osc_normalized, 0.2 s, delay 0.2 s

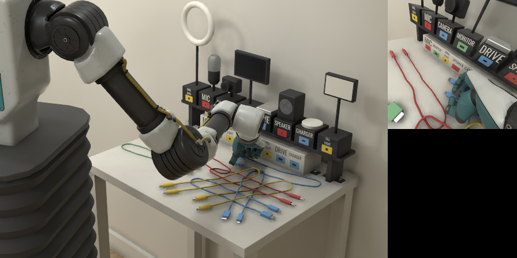R 477 -423 9, 6 31 -95, 98 -20 0, 2, tips 18 34 104, 19 59 104, 6 43 73, -10 40 65, -21 39 58. Base. Camera -1067 -713 809, 88 24 -41, 26 -96 1

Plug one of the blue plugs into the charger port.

[-0.002, 0.000, -0.039, 0.000, 0.000, 0.000, 0.75, 0.000, 0.000, 0.000, 0.000, 0.000, 0.000, 0.000, 0.000, 0.000, 0.000, 0.000, 0.000, 0.000, 0.000, 0.000, 0.000, 0.000, 0.000]
